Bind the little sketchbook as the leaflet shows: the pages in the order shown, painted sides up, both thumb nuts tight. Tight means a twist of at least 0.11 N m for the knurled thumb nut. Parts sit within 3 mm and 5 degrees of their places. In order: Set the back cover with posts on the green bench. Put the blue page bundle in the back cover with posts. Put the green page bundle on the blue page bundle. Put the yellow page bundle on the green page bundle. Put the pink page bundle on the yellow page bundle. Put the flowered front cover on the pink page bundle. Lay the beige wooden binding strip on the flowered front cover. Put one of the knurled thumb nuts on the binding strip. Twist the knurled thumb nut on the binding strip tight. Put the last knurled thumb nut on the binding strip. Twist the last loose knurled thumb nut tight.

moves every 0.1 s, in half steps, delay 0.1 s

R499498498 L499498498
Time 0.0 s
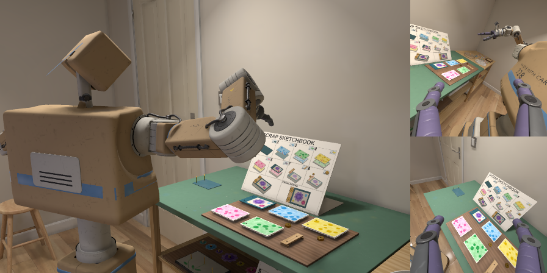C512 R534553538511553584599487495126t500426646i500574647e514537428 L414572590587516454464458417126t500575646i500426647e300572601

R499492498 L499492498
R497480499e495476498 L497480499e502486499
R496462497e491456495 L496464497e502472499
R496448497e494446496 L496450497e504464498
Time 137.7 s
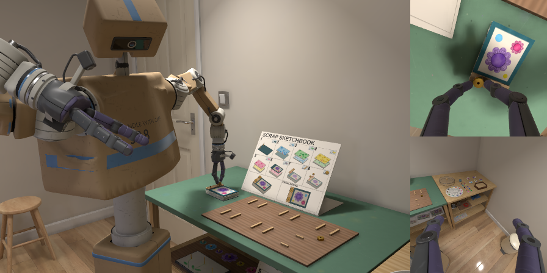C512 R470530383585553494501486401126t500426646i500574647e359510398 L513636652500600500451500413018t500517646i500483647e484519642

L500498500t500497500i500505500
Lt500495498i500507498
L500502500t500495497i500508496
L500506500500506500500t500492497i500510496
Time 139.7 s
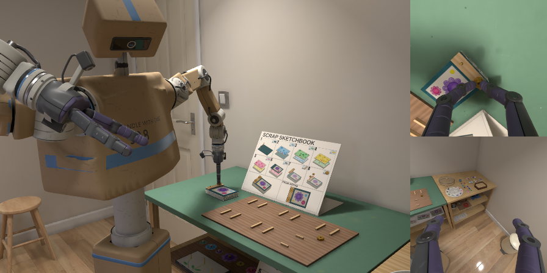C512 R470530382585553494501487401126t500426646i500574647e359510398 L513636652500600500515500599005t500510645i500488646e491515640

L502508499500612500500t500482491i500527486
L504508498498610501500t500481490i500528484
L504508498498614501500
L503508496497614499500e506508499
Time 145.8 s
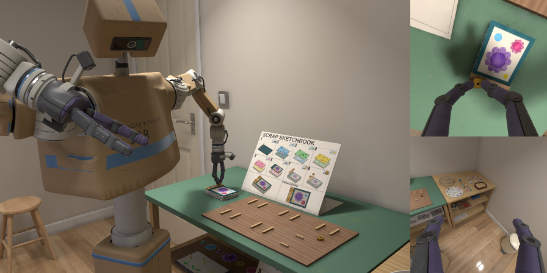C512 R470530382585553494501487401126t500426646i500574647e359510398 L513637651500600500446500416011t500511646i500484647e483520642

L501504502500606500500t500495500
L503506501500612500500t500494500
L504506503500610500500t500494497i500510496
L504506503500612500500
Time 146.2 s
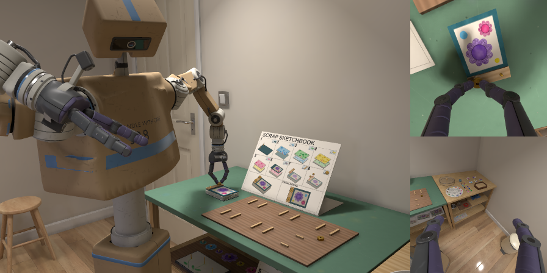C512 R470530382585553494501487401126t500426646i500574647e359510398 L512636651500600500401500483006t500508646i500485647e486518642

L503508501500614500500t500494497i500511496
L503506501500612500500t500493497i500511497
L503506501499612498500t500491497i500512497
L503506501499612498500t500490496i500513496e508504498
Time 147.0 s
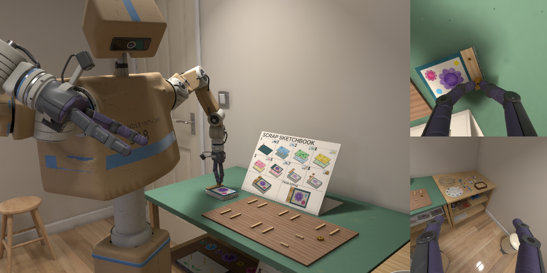C512 R470530382585553494501487401126t500426646i500574647e359510398 L512636652500600500475500597005t500509646i500487646e489516640

L504508498498612501500t500486493i500519492
L504508498498612501500
L503508496500612500500t500484492i500521490
L503508496500612500500
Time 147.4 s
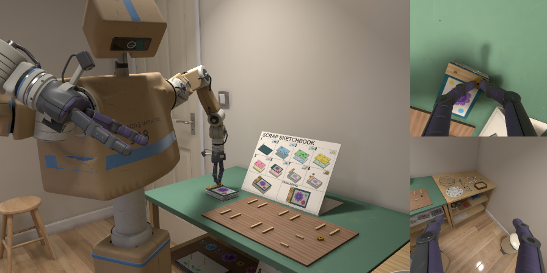C512 R470530382585553494501487401126t500426646i500574647e359510398 L512637652500600501561500579005t500509646i500487646e492515639

L503508496498612501500t500483492i500523489e508506498
L502508495498614501500t500482491i500524488e506508499
L502508495497612499500t500481490i500526487e508506498
L500508496497612499500e508506498
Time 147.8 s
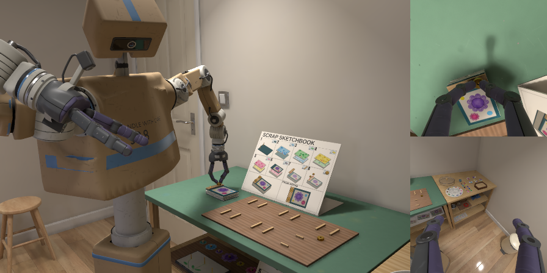C512 R470530382585553494501487401126t500426646i500574647e359510398 L513637652500600501599500512005t500509646i500487646e493515639

L499508494498612501500t500480489i500528485
L499508494500614500500
L499508494498614501500t500478488i500530484
L498508496498610501500
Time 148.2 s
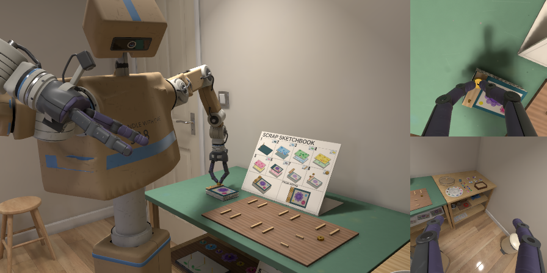C512 R470530382585553494501487401126t500426646i500574647e359510398 L513637652500600501578500437005t500509646i500487646e495514638

L498508496498612501500
L496508497498614501500
L496508497498612501500
L496506497498604501500
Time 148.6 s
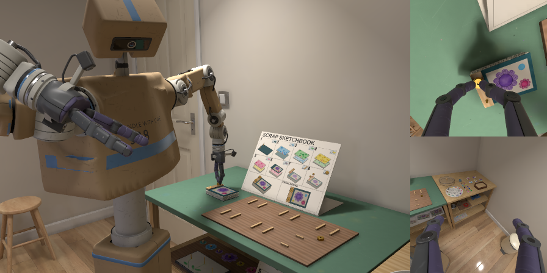C512 R470530382585553494501487401126t500426646i500574647e359510398 L513637651500600500520500402005t500509646i500487646e497514638

L497500499500568500500t500486492i500522489
L497492499500518500500t500501498i500506497
L497490499500460500500t500511500i500494500
L498492501500414500500t500512500i500491501
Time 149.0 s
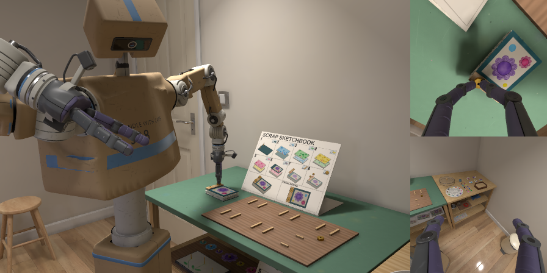C512 R470530383585553494501486401126t500426646i500574647e359510398 L513636651500600500485500401006t500511645i500488645e498513637

L499496498500392500500t500511501i500490502e486506507
L499498498500386500500t500504500i500495501
L499498498500386500500
L498498501500388500500t500499500
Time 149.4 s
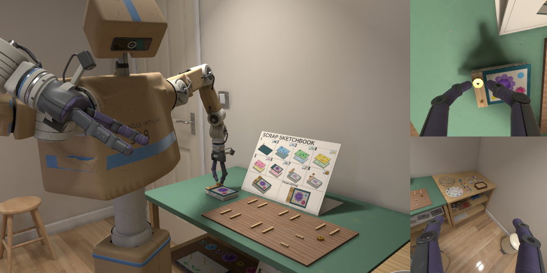C512 R470530383585553494501486401126t500426646i500574647e359510398 L513636651500600500566500425026t500522646i500480647e495513638

L498498501500386500500
L499498498500388500500
L499498498500386500500
L500496500500388500500
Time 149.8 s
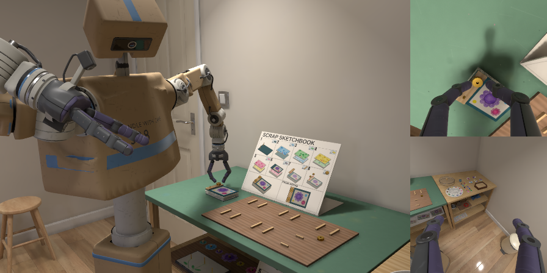C512 R470530383585553494501486401126t500426646i500574647e359510398 L513636651500600500600500498025t500521646i500479647e493514639

L498496501502388499500
L499498498502388499500
L499498498500388500500e489508505
L499498498498386501500
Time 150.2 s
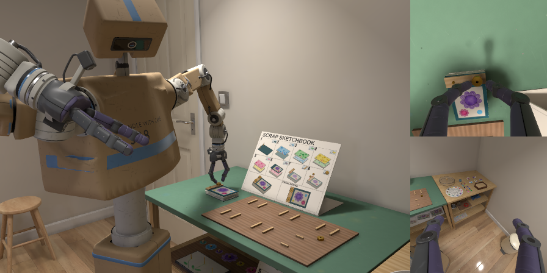C512 R470530383585553494501486401126t500426646i500574647e359510398 L513636651500600500577499564025t500521646i500479647e492514639

L500498500500388500500
L497498499500388500500
L499498498500386500500
L499498498500388500500
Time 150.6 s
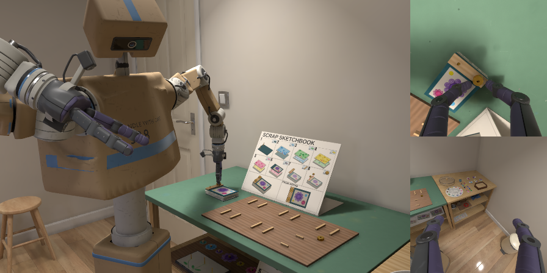C512 R470530383585553494501486401126t500426646i500574647e359510398 L513636651500600500506500600025t500521646i500479647e490515640

L500498500500388500500e485508505
L500496500500388500500
L500496500500388500500
L498498501500388500500
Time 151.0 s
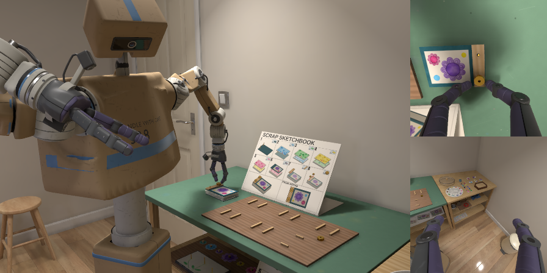C512 R470530383585553494501486401126t500426646i500574647e359510398 L513636651500600500425500566025t500521646i500479647e487517641

L498498501500384500500
L499498498500386500500
L499498498500386500500
L499496498500388500500
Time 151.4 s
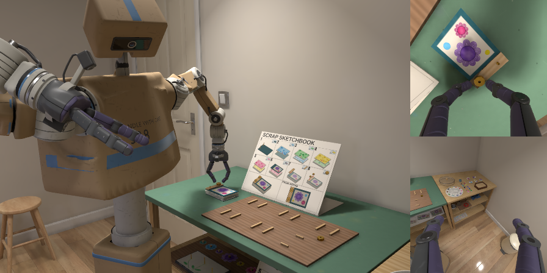C512 R470530383585553494501486401126t500426646i500574647e359510398 L513636651500600500401500489025t500521646i500479647e485518642

L500496500500386500500e482508504
L499498498500386500500
L499498498500388500500
L499498498500394500500
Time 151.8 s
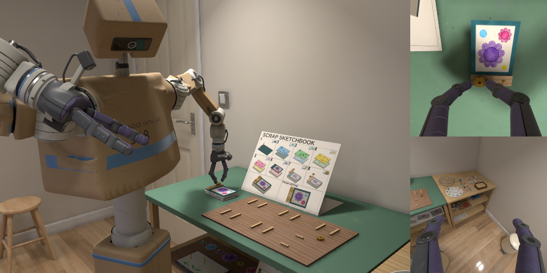C512 R470530383585553494501486401126t500426646i500574647e359510398 L513636651500600500440500420025t500521646i500479647e482520642

L498498501500432500500
L500498500500474500500
hold
hold
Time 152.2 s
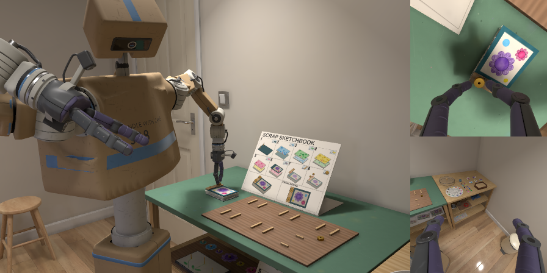C512 R470530383585553494501486401126t500426646i500574647e359510398 L513636651500600500467500406025t500521646i500479647e482520643

L497500499t500496500i500505500
L496504497
Lt500496500i500505500
Lt500496500i500505500
L500498500t500496500i500505500
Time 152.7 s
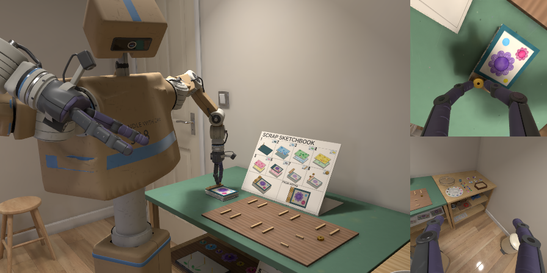C512 R470530383585553494501486401126t500426646i500574647e359510398 L513637651500600500467500406016t500517646i500484647e482521643

Lt500496500i500501500
L499502498t500501500i500502499
L499504498500508500500t500495498i500510496
L500504500500546500500
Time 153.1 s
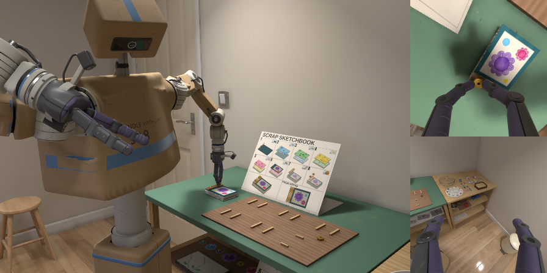C512 R470530383585553494501486401126t500426646i500574647e359510398 L513637651500600500467500406013t500514646i500485647e482521643

L499504498500586500500i500509497
L499504498500608500500
L499504498500616500500i500510497e508498498
L499504498500616500500t500495498i500511496
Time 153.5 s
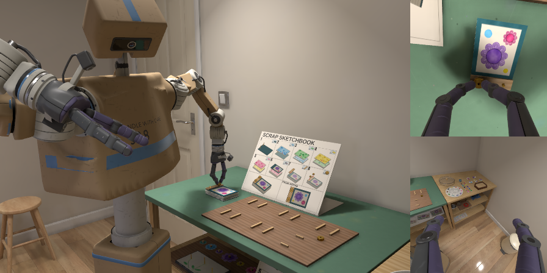C512 R470530382585553494501487401126t500426646i500574647e359510398 L513637651500600500425500434009t500513645i500487646e484520642

L498504501500616500500
L497504499501614502500t500494498i500511496
L498504501501614502500t500493498i500512495
L498504501500616500500t500492497i500514494
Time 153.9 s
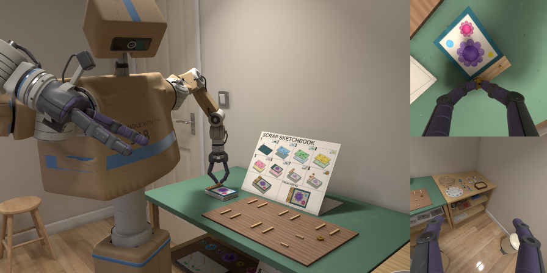C512 R470530382585553494501487401126t500426646i500574647e359510398 L513637651500600500400500509006t500512645i500489645e486518642

L498504501500616500500
L499504503500616500500t500491496i500516493
L499504503501618502500t500490496i500517492
L501504502500616500500t500489495i500519491
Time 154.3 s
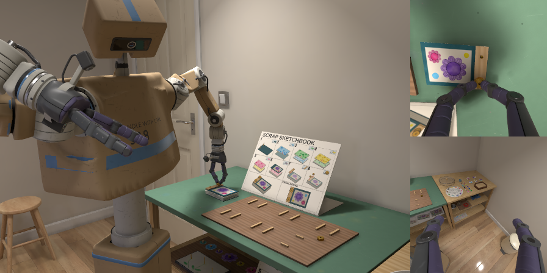C512 R470530382585553494501487401126t500426646i500574647e359510398 L512637651500600500448500585006t500511645i500489645e489517641

L501504502500612500500e508504498
L501504502500614500500t500487494i500521490
L503504501500616500500i500522489
L503506501500614500500t500486493i500523488
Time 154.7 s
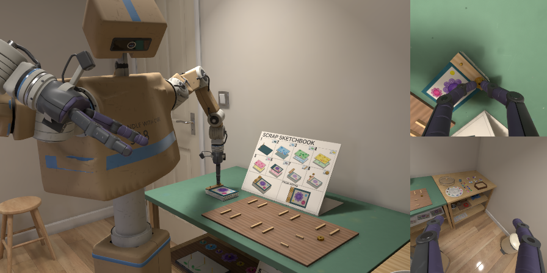C512 R470530382585553494501487401126t500426646i500574647e359510398 L512637651500600500517500599006t500512645i500489645e490516640

L503506501500614500500t500485493i500524488
L504504498500616500500t500484492i500525486
L504506498500616500500i500526486
L504506498499616498500t500483491i500527485
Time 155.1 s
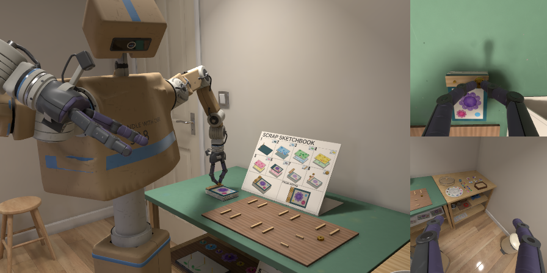C512 R470530382585553494501487401126t500426646i500574647e359510398 L512637651500600500583500556006t500511645i500489645e492515640

L502506499498616501500e506506499
L501506497498616501500
L501506497500614500500
L500506496500616500500
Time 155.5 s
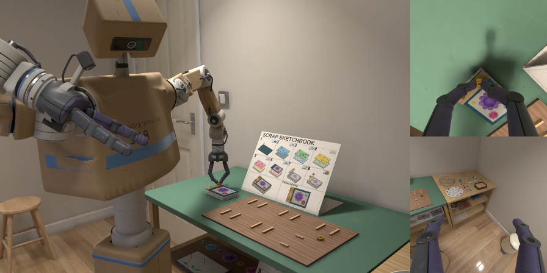C512 R470530382585553494501487401126t500426646i500574647e359510398 L512637652500600500597500477006t500511644i500489645e493515639

L500506496498614501500
L500506496498614501500
L497506495498614501500
L497506495498616501500
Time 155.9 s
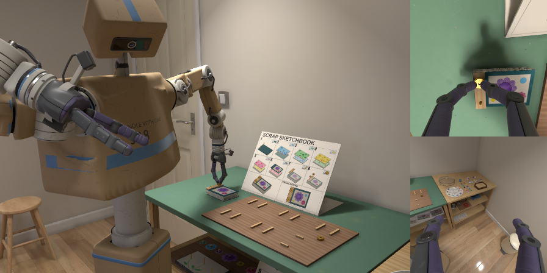C512 R470530382585553494501487401126t500426646i500574647e359510398 L513637652500600501540501409006t500511644i500489645e496514638

L497504495498606501500i500528485
L496496495498572501500t500489495i500520490
L496490495498522501500t500500499i500504497e492492502
L500488500500462500500t500508501i500492501
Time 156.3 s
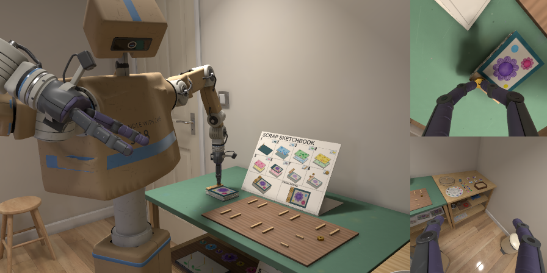C512 R470530383585553494501486401126t500426646i500574647e359510398 L512637651500600500482500402006t500512645i500490645e496513638

L500492500500416500500t500510501i500489501
L497496499500394500500t500509502i500489502
L497498499500388500500t500503501i500495501
L499498498500390500500
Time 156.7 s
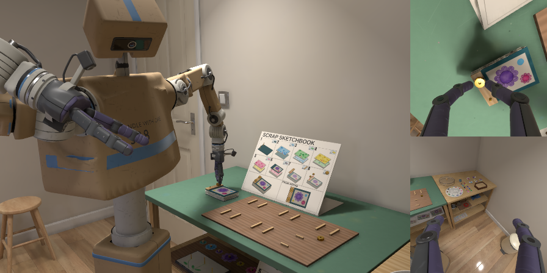C512 R470530383585553494501486401126t500426646i500574647e359510398 L513636651500600500530500405023t500521646i500481646e495513638

L500498500500388500500
L500498500500390500500
L497498499500392500500
L499498498500390500500
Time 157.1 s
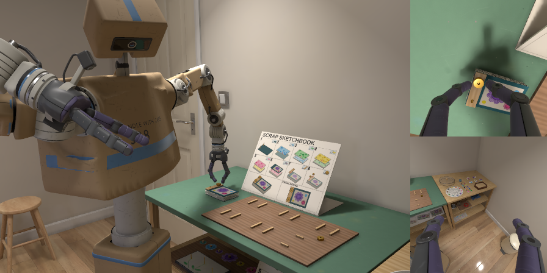C512 R470530383585553494501486401126t500426646i500574647e359510398 L513636651500600500589500455025t500521646i500480647e494514639

L499496498500390500500e485502505
L500496500500390500500
L500498500500388500500
L497498499501392502500
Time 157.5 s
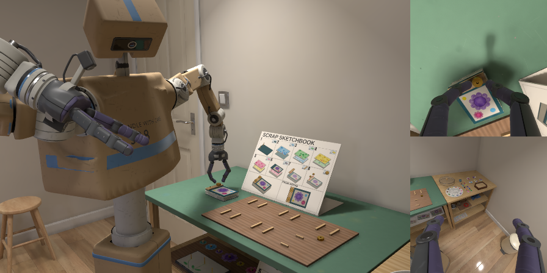C512 R470530383585553494501486401126t500426646i500574647e359510398 L513636651500600500591500542025t500521646i500480647e491515640

L499498498501390502500
L499498498500390500500
L500498500500390500500
L498498501500392500500
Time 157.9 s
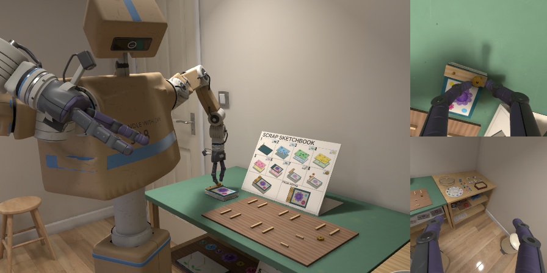C512 R470530383585553494501486401126t500426646i500574647e359510398 L513636651500600500534500594025t500521646i500480647e490515640

L499498498500390500500e485508505
L499496498500390500500
L500496500500392500500
L498498501500392500500
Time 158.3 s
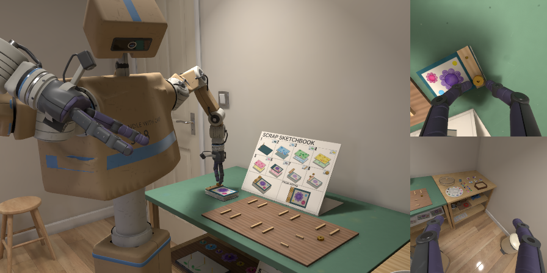C512 R470530383585553494501486401126t500426646i500574647e359510398 L513636651500600500456500590025t500521646i500480647e487517641

L500498500500388500500
L500498500500392500500
L500498500500388500500
L499498498500390500500
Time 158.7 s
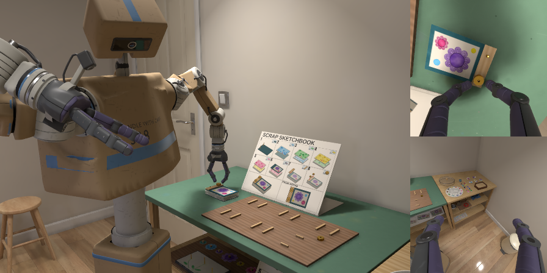C512 R470530383585553494501486401126t500426646i500574647e359510398 L513636651500600500405500531025t500521646i500480647e485518642

L499496498500398500500e487512504
L499496498500434500500
hold
L497498499500496500500
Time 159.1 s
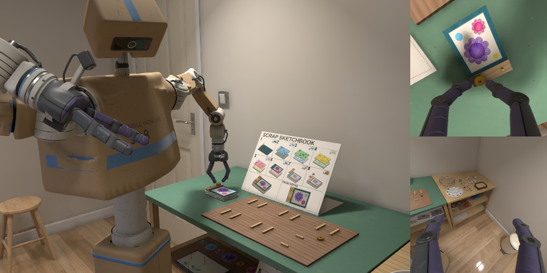C512 R470530383585553494501487401126t500426646i500574647e359510398 L513636651500600500403500475025t500521646i500480647e483519642

hold
hold
L498506496
L497512495t500495500i500505500
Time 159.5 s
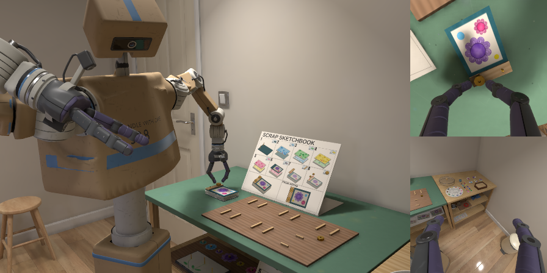C512 R470530383585553494501486401126t500426646i500574647e359510398 L512636651500600500404500473025t500521646i500480647e483519642

hold
L501500497t500495500i500505500
Lt500499500i500501500
Lt500487494i500518492
Lt500475487i500534481
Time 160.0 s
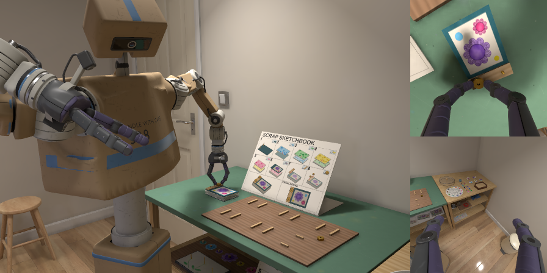C512 R470530383585553494501486401126t500426646i500574647e359510398 L512638650500600500404500473018t500518647i500483647e484520642

L499500498t500471484i500539476
L497508499t500479489i500530482
L498512501500508500500t500479488i500531480
L500514500501546502500t500478488i500532480
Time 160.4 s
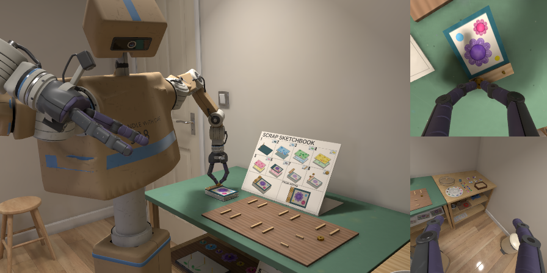C512 R470530382585553494501487401126t500426646i500574647e359510398 L512637650500600500404500473005t500511644i500489644e484520642

L500514500501588502500t500477487i500533479
L500514500498612501500i500534478
L498514501498616501500t500476486i500535477
L499514503500618500500t500475485i500536476
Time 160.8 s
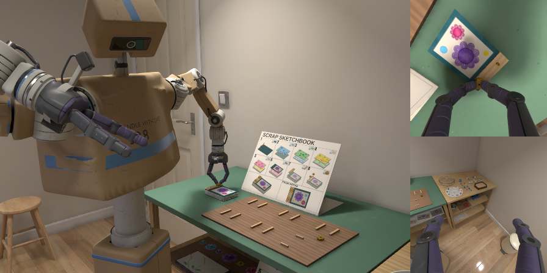C512 R470530382585553494501487401126t500426646i500574647e359510398 L512637650500600500406500534006t500511644i500489644e487519641

L501514502500618500500
L502514504500618500500t500474484i500538474e510504497
L504514503500618500500
L504514503500618500500
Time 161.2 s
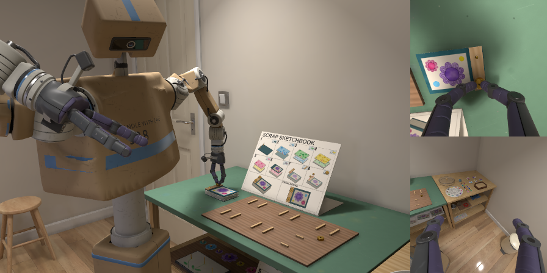C512 R470530382585553494501487401126t500426646i500574647e359510398 L512637650500600500462500592006t500511644i500489644e488518641

L506514504500614500500
L506514504500594500500
L507514501500570500500
L507514501500556500500
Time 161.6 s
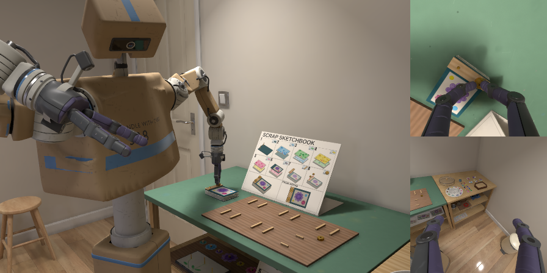C512 R469530382585553494501487401126t500426646i500574647e359510398 L511637650500600500533500594006t500511644i500489644e490517640

L507514501500554500500
L507514501499556498500
L507514501499554498500
L508514498499554498500
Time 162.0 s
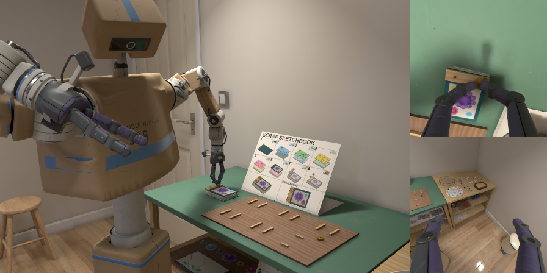C512 R470530382585553494501487401126t500426646i500574647e359510398 L511637650499600500562500578006t500511644i500489644e491517640

L508514498500554500500
L508514498500556500500
L508514498499556498500
L508514498499556498500e503510501
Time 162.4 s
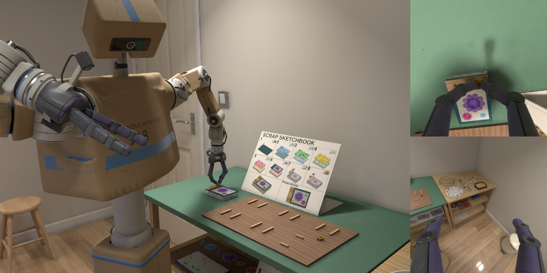C512 R469530382585553494501487401126t500426646i500574647e359510398 L511637651499600500587501550006t500511644i500489644e492516640

L508514498499552498500
L507514497499540498500
L507514497499528498500
L507514497497522499500
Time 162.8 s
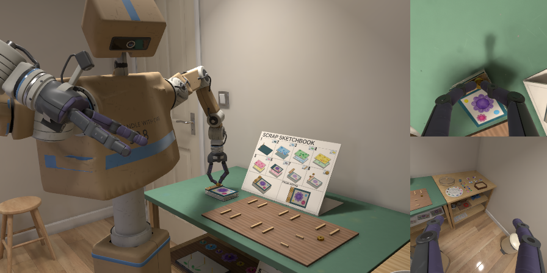C512 R469530382585553494501487401126t500426646i500574647e359510398 L511637651500600501598500518006t500511644i500489644e492516640

L501500502500498500500
hold
hold
hold
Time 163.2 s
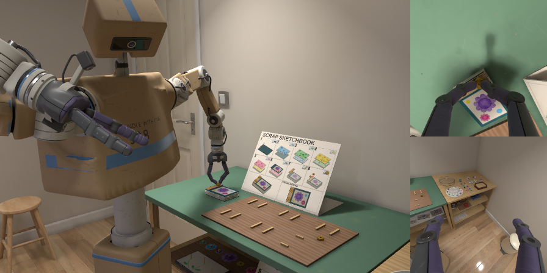C512 R470530383585553494501487401126t500426646i500574647e359510398 L511637651500600501599500515006t500511644i500489644e492515640

hold
L502508499
L502512499500504500500
L502514499500520500500
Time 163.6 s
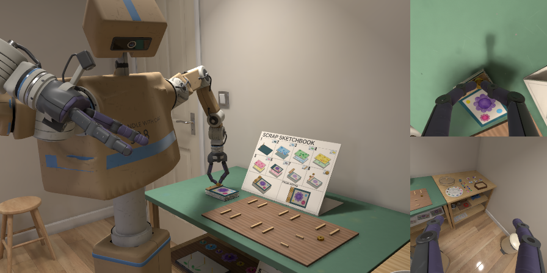C512 R470530382585553494501487401126t500426646i500574647e359510398 L511637651500600501599500515006t500511644i500489644e492516640

L500514500500534500500
L500514500498530501500
hold
hold
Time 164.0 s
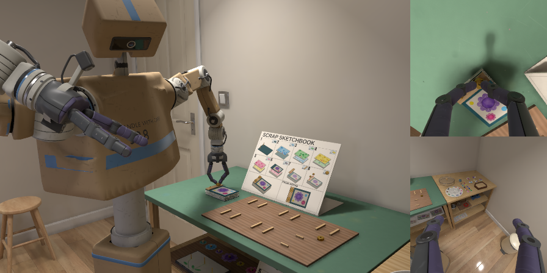C512 R470530382585553494501487401126t500426646i500574647e359510398 L511637651500600501600500498006t500512644i500489644e492516640

hold
L500508500
L500504500i500538474
L500502500t500481490i500529483
Lt500496498i500509496
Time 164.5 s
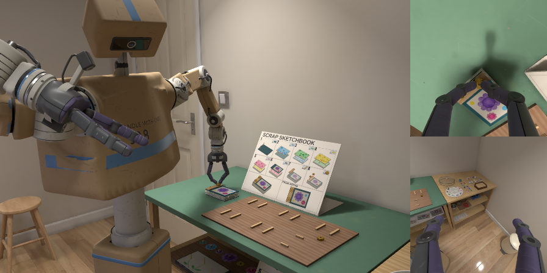C512 R470530382585553494501487401126t500426646i500574647e359510398 L511637651500600501600500498006t500512644i500489644e492516640

Lt500508502i500493502
Lt500510502i500490502
Lt500511503i500488503
Lt500511504i500493502
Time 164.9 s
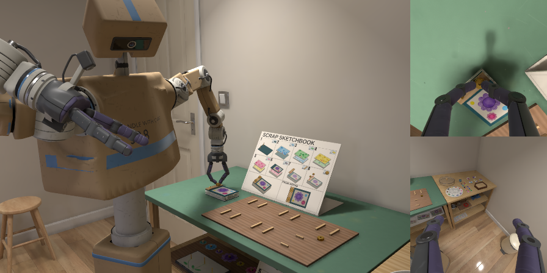C512 R470530382585553494501487401126t500426646i500574647e359510398 L511637651499600501600501498014t500514643i500483646e492515640

Lt500512504i500498501
Lt500512504i500501500
Lt500512503
Lt500499500
